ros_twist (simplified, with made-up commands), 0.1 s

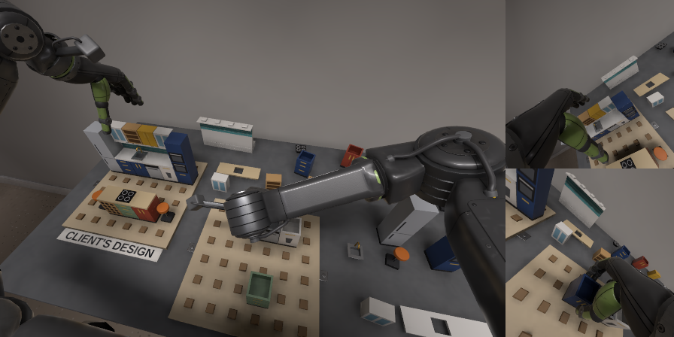R 384 81 77, -1 -1 -100, 100 1 -1, 58, tips 15 10 125, 24 83 126, 6 83 125, -10 41 60, -22 40 54. L 462 398 295, -1 0 -100, -100 -1 1, 96, tips 15 12 123, 21 -106 124, 4 -106 125, -13 -107 122, -28 -104 102. Base. Head 12 47. Camera 101 20 579, 66 14 -73, 21 -98 0

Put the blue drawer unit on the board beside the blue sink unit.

right_twist: {linear: {x: 0.011, y: -0.008, z: 0.100}, angular: {x: 0.00, y: 0.00, z: 0.00}}
right_gripper: {position: 0.081}
right_thumb: {thumb_x: 0.000, thumb_y: -0.117, thumb_z: 0.000}
right_index: {index_x: 0.000, index_y: 0.113, index_z: -0.001}
right_middle: {middle_x: 0.000, middle_y: 0.118, middle_z: 0.000}
right_ring: {ring_x: 0.000, ring_y: -0.005, ring_z: 0.042}
right_little: {little_x: 0.000, little_y: 0.000, little_z: 0.000}
left_twist: {linear: {x: 0.000, y: 0.000, z: 0.000}, angular: {x: 0.00, y: 0.00, z: 0.00}}
left_gripper: {position: 0.096}
left_thumb: {thumb_x: 0.000, thumb_y: 0.000, thumb_z: 0.000}
left_index: {index_x: 0.000, index_y: 0.000, index_z: 0.000}
left_middle: {middle_x: 0.000, middle_y: 0.000, middle_z: 0.000}
left_ring: {ring_x: 0.000, ring_y: 0.000, ring_z: 0.000}
left_little: {little_x: 0.000, little_y: 0.000, little_z: 0.000}
cmd_vel: {linear: {x: 0.000, y: 0.000}, angular: {z: 0.00}}
head: {pan: 0.00, tilt: 0.00}
